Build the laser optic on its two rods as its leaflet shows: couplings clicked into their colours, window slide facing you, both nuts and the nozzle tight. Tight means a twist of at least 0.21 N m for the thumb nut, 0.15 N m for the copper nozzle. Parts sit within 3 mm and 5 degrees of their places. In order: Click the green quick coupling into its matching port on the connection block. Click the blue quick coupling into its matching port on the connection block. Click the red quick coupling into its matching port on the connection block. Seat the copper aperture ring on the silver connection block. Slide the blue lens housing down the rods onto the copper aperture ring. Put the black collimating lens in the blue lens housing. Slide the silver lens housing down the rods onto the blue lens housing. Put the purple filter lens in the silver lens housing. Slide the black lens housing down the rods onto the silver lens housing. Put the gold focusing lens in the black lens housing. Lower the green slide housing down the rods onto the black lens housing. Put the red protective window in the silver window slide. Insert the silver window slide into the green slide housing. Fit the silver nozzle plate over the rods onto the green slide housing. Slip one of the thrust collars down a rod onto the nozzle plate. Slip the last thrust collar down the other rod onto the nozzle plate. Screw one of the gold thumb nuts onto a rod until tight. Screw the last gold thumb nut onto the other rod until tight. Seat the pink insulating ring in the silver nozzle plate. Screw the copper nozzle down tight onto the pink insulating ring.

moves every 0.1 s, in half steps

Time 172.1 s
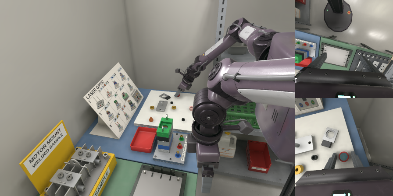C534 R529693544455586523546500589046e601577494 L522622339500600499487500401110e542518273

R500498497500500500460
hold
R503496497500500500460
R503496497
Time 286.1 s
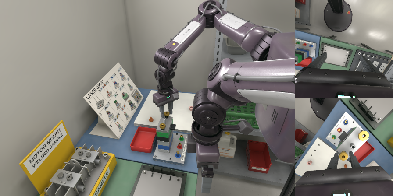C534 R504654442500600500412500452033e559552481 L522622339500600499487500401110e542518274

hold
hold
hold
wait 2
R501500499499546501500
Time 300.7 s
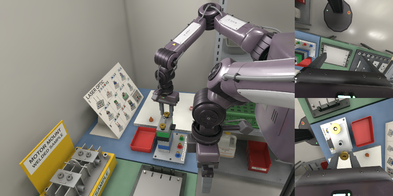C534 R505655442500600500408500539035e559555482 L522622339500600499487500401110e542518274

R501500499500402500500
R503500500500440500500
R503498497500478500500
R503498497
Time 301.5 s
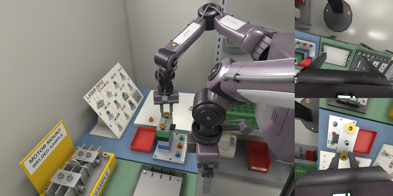C534 R504655442500600500400500502027e559555482 L522622339500600499487500401110e542518274

hold
hold
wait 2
R503498497500544500500
R503498497500588500500
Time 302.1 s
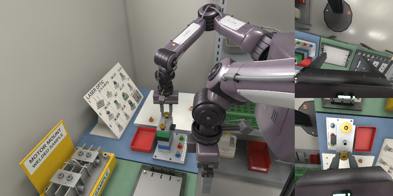C534 R504655442500600500401500515027e559555482 L522622339501600499487500401110e542518274

R504498498500602500500
R504498498500602500500
R504498498500602500500
R506498497500602500500e497508500
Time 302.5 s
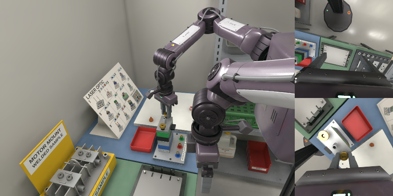C534 R504655442500600500440500580027e560559483 L521622339501600499487500401110e542518273

R506498497500604500500
R506498497500604500500
R507498496500602500500e497508500
R507498496500602500500e497506500
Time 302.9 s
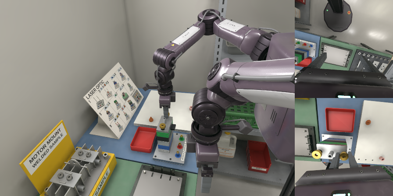C534 R504655443500600500524500597027e560561484 L521622339501600499487499401110e542518273

R505498494500602500500e497506500
R507498493500602500500
R507498493500602500500
R507498493499604499500e494496497
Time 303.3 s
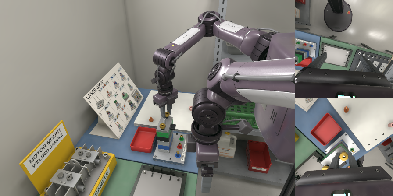C534 R504655443500600501585500552027e560563484 L521622339500600499487499401110e542518273

R505498491497604500500e496488496
R505498491499602501500
R503498491499602501500
R503498491497604500500e496496496
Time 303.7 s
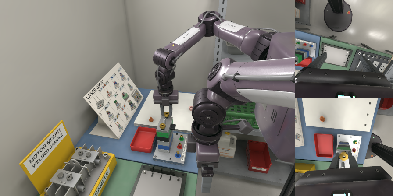C534 R505655443500600501597500477027e560563484 L522622339500600499487499401110e542518273

R503498491497604500500e494490495
R501498493500604500500
R503498497500604500500
R506498497500604500500e496500499
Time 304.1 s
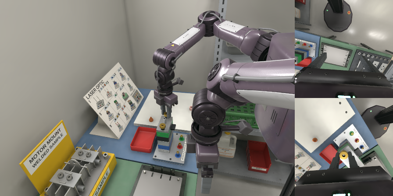C534 R504655442500600500554500416026e560563484 L521622339501600499487500401110e542518273

R506498497499606499500e496488496
R507498496499608499500
R505498494500606500500
R503498494500596500500
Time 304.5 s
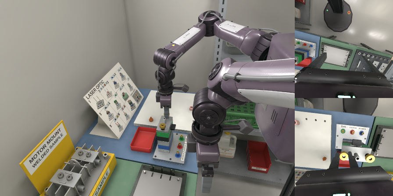C534 R505655442500600500480500402027e560563484 L522622339500600499487499401110e542518273

R501498496500562500500
R500498494499524501500
hold
R501498496
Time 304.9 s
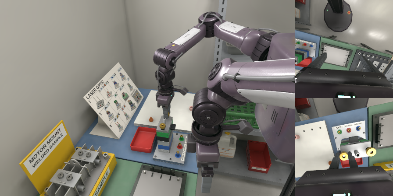C534 R505655442500600500461500408026e561564484 L522622339500600499487499401110e542518273

R501498496500502500500
R501498496500520500500e494496497
R501498496500536500500
R500498497500528500500
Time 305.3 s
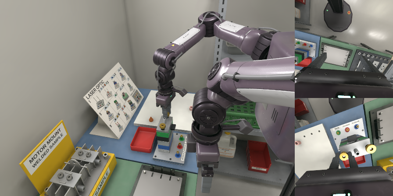C534 R505655442500600500448500415026e560563484 L522622339501600499487499401110e542517274

R500498497499514501500
hold
hold
R501498496500502500510
R501498496500502500509
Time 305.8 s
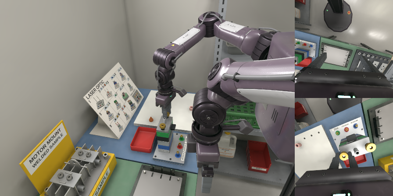C534 R505655442500600500446500416026e560564484 L522622339500600499487499401110e542517274

hold
hold
hold
hold
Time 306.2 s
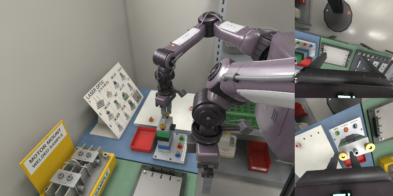C534 R505655442500600500445500417036e560564484 L522622339501600499487500401110e542517274

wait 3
R501498499
hold
hold
R501482499
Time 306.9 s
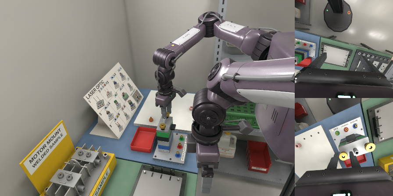C534 R505655442500600500445500417035e560564484 L522622339500600499487500401110e542517274

R503466500500498500503e503476497
R509462505499492499500e508470500
R516468512500484497500e514470502
R523482525498476496500e517484505
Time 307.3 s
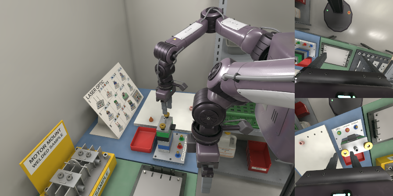C534 R506648443501600499450500413038e563558485 L522622339500600500487500401110e542518274

R529496533497466492500e523496511
R535508541495458490500
R538516544497452489500
R540522545498448487500
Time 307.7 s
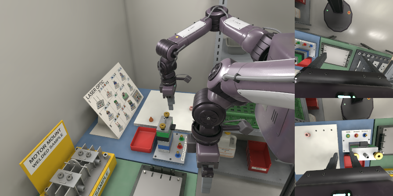C534 R513649452508600498479500402038e569559487 L522622339500600499487500401110e542518273

R540530545500448486500
R538532544501448487500
R538532544502448489500e501500501
R538530547502448489500
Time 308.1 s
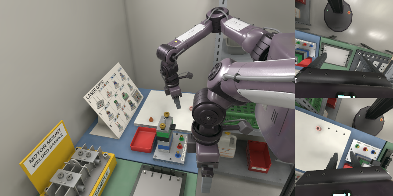C534 R521657463518598503518500402038e571561488 L522622339500600499487500401110e542518273

R537530548505448488500
R537532548505448488500
R537532545507448490500
R534530546508448491500
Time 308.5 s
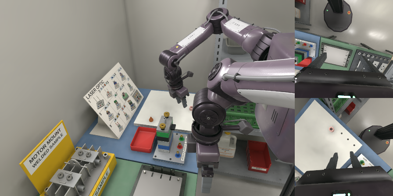C534 R529664474523596515555500416038e572562489 L522622339501600499487499401110e542518273

R534530548508448491500
R534530548511448491500
R533530547511448491500
R533530547511448494500e529522510
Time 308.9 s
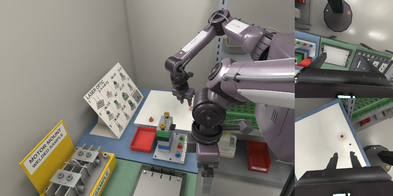C534 R536671485521593530583499444038e575565491 L522622339500600499487499401110e542518273

R533530547511448497500e546534515
R531530546511448497500e560536515
R530530547511450497500e565532509
R527526542513454498500e570528508
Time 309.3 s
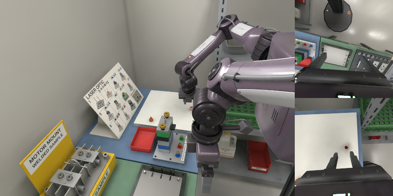C534 R542678495509590543598499480038e588572494 L522622339501600499487499401110e542518274

R521520533511460500500
R516514523507470501500
R509508514504482501500
R506504505503492500500
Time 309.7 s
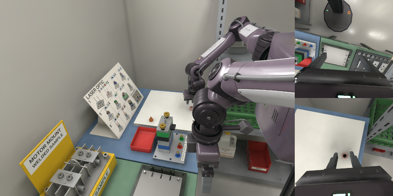C534 R546682501499587550600500503038e600575494 L522622339500600499487500401110e542518273

hold
R501498499
hold
hold
